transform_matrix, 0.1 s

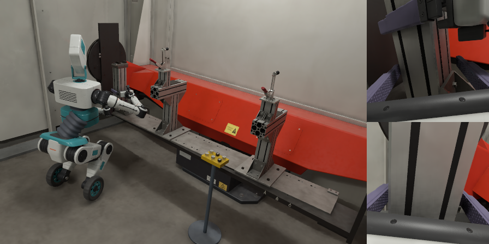R 571 -2 220, 46 89 0, 89 -46 0, 128. L 525 -41 127, 98 20 8, 20 -98 0, 128. Base. Camera -1537 -1502 1043, 85 33 -41, 39 -92 7
right matrix: -0.001 0.889 0.459 0.571 -0.003 -0.459 0.889 -0.002 1.000 0.000 0.003 0.220; gripper: 0.128
left matrix: -0.081 0.197 0.977 0.525 -0.013 -0.980 0.196 -0.041 0.997 0.003 0.082 0.127; gripper: 0.128
base: 0.000 0.000 0.000

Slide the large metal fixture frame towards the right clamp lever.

right matrix: -0.007 0.880 0.474 0.578 0.004 -0.474 0.881 -0.007 1.000 0.008 0.000 0.221
left matrix: -0.082 0.180 0.980 0.527 -0.012 -0.984 0.179 -0.046 0.997 0.003 0.082 0.127
